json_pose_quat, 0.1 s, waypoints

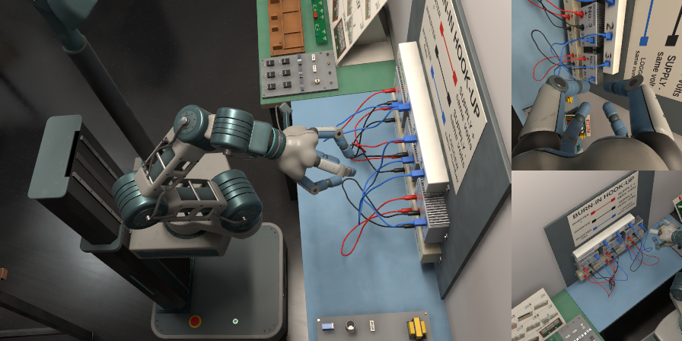R 481 -58 427, 74 4 -67, 51 -68 53, 40, tips 0 -30 157, 29 0 157, 0 29 157, -29 0 157. Base. Camera 469 -579 1377, -15 48 -87, 99 3 -16
{"arm": {"position": [0.481, -0.058, 0.427], "rotation": [0.147, 0.833, 0.373, 0.380], "gripper": 0.040, "thumb": [0.000, -0.030, 0.157], "index": [0.029, 0.000, 0.157], "middle": [0.000, 0.029, 0.157], "ring": [-0.029, 0.000, 0.157]}, "base": [0.000, 0.000, 0.000]}

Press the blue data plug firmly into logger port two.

{"arm": {"position": [0.485, -0.048, 0.422], "rotation": [0.148, 0.834, 0.373, 0.379], "gripper": 0.039}, "base": [0.000, 0.000, -0.001]}
